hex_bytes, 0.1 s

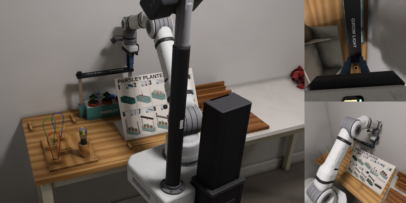R -99 726 1799, 0 100 1, -42 -1 91, 25. Base. Camera 984, 1 46 89, 100 -3 0

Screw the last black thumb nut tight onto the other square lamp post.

8007FF8007F37FDAA0D49800800800
